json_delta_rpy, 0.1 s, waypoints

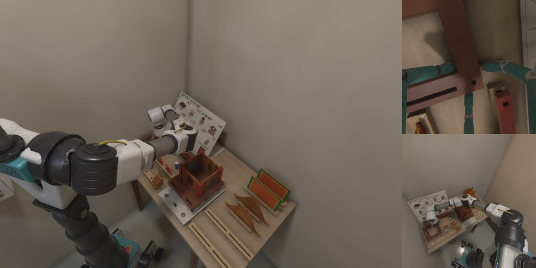R 628 -96 23, 16 -8 -98, 28 -95 12, 53, tips 0 -33 199, 28 16 200, -29 16 200. Base. Camera -206 -522 1037, 70 16 -69, 29 -96 7

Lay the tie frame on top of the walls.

{"arm": {"position": {"x": 0.8, "y": -0.2, "z": 0.5}, "grip": 0.25, "thumb": {"thumb_x": 0.0, "thumb_y": 5.0, "thumb_z": 0.0}, "index": {"index_x": -5.0, "index_y": -3.0, "index_z": 0.0}, "middle": {"middle_x": 5.0, "middle_y": -2.0, "middle_z": 0.0}}, "base": {"forward": 0.1, "left": 0.6, "turn_left": 0.0}}
